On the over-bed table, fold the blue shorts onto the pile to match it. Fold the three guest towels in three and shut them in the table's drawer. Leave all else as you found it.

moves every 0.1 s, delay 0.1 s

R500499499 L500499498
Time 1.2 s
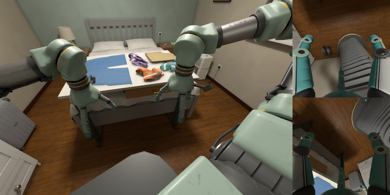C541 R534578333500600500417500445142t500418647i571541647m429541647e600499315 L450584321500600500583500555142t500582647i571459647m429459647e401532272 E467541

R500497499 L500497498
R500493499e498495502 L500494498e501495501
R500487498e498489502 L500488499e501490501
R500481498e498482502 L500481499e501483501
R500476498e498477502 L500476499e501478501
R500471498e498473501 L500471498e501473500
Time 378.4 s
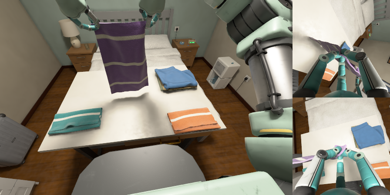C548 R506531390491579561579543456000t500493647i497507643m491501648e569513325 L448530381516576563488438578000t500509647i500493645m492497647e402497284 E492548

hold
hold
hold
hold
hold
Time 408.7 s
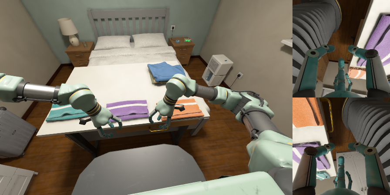C548 R518626323472594483465474410041t500472647i524514646m475514646e602581315 L462626312532594492440527576040t500528647i524486647m476486647e386537291 E492548

B445468500
B450471500
B458475500
B467481499
B478487500
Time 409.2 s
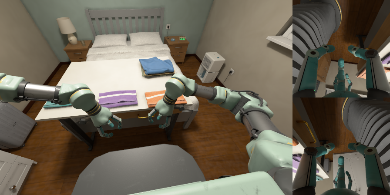C548 R518626324472594483465473410041t500472647i524514646m475514646e601581316 L462626313532594492440527575040t500528647i524486647m476486647e386538292 E492548

hold
hold
hold
hold
hold
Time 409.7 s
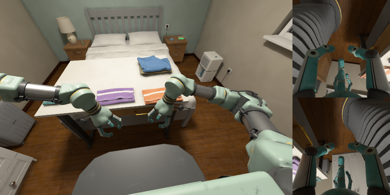C548 R518626324472594483465473410041t500472647i524514646m475514646e601581315 L462626313532594491440527575040t500528647i524486647m476486647e387538291 E492548

hold
L502498497
hold
hold
hold
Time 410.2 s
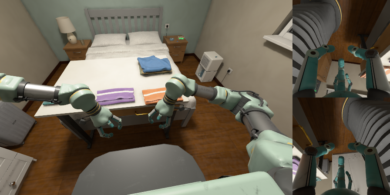C548 R518626323472594483465474410041t500472647i524514646m475514646e602581315 L462626312532594492440527575040t500528647i524486647m476486647e386538291 E492548

hold
hold
hold
B500506500
B500518500
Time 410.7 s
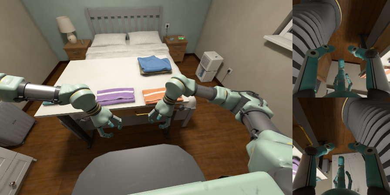C548 R518626323472594483465473410041t500472647i524514646m475514646e602581315 L462626312532594492440527575040t500528647i524486647m476486647e387538291 E492548

B501533500
B501545500
B501555501
B501561501
B502564500
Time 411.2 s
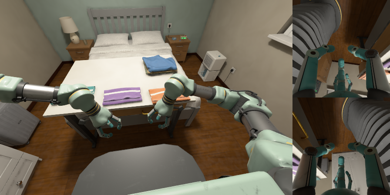C548 R517626323472594483465473410041t500472647i524514646m475514646e600581315 L461626312532594492440527575040t500528647i524486647m476486647e385538290 E492548

B501561500
B501555500
B501546501
B501535500
B500521500
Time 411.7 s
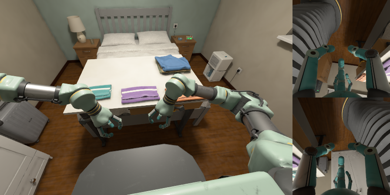C548 R519626323472595483465474410041t500472647i524514646m475514646e603581315 L463626312533594492440527575040t500528647i524486647m476486647e388538291 E492548

hold
hold
hold
hold
hold
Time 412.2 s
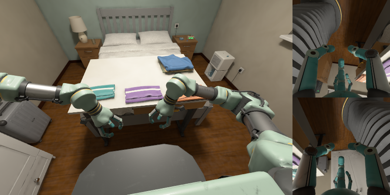C548 R519626323472594483465473410041t500472647i524514646m475514646e602581314 L462626312532594492440527576040t500528647i524486647m476486647e386537291 E492548

hold
hold
hold
hold
R506500500503498500500
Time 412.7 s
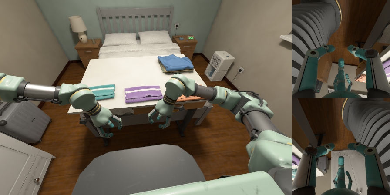C548 R518626323472594483465473410041t500472647i524514646m475514646e602581315 L462626312532594492440527575040t500528647i524486647m476486647e387538291 E492548

R511501501506496499500
R518503503511494499500
R522505505514492499500
R525507507516491499500
R526508508516490498500
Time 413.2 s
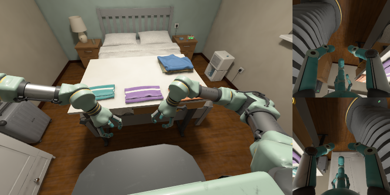C548 R523627325473596491471484406041t500472647i524514646m475514646e607579312 L462626312532594492440527575040t500528647i524486647m476486647e387538291 E492548

R526510508517490498500
R526511508517490498500
R525512509517490498500
R524512509517490498500
R524513510517490499500
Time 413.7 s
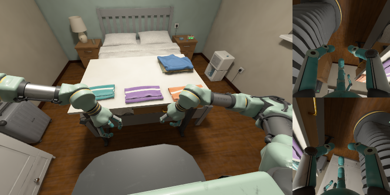C548 R534632329476596512486509401041t500472647i524514646m475514646e617577305 L462626312532594492440527575040t500528647i524486647m476486647e386538291 E492548

R523514509517491499500
R523514510516491499500
R522514510517490498500
R522515512517490498500
R519517512516490498500
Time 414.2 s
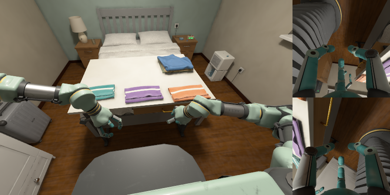C548 R544639335474591532500533406041t500472647i524514646m475514646e626577294 L462626312532594492440527575040t500528647i524486647m476486647e386538291 E492548

R514515512514491499500e509518474
R511512510511494499500e504532470
R509507506507497500500e501531473
R506503503e499520483
hold
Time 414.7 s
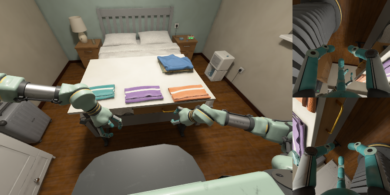C548 R551645340471584545512550414041t500472647i524514646m475514646e630585282 L462626312532594492440527575040t500528647i524486647m476486647e386538291 E492548

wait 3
R500499499
hold
Rt500504500i498499500m502499500
R501500502501499501500t500505500i496498500m504498500
R503502506503498502500t500505500
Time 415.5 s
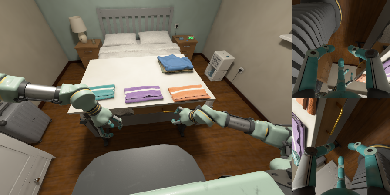C548 R552646341471584546512551415040t500472647i524514646m476514646e630587280 L462626312532594492440527575040t500528647i524486647m476486647e386538291 E492548

R506505513504497503500t500503500i496498500m504498500
R509508517505496505500t500506498i494496498m507496498
R509510520506495506500t500501500i499499500m501499500
R508511520507495507500t500506498i494496497m506496497
R506512519507495506500t500498501i501501501m498501501
